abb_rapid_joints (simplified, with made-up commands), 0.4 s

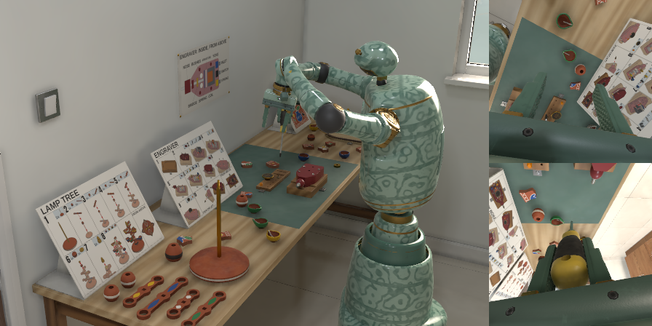R joints 107 34 -79 107 132 -82 2, 471 -15 291, -1 57 -82, -100 -6 -3, 31. L joints 137 58 -94 111 153 -130 12, 461 287 364, 18 5 -98, 98 0 18, 60. Torso joints 246. Base. Camera 117 2371 1079, 20 -91 -38, -98 -21 1
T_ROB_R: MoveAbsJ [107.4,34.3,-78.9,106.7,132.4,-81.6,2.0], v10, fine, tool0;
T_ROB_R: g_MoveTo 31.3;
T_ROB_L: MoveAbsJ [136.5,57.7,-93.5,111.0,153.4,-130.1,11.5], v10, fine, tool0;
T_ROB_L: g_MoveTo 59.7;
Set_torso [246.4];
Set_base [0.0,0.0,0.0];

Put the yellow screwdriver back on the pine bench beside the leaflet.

T_ROB_R: MoveAbsJ [105.3,34.0,-77.8,103.1,132.2,-79.2,1.3], v50, fine, tool0;
T_ROB_R: g_MoveTo 0.3;
T_ROB_L: MoveAbsJ [121.3,55.1,-81.9,108.4,148.9,-105.5,1.5], v300, fine, tool0;
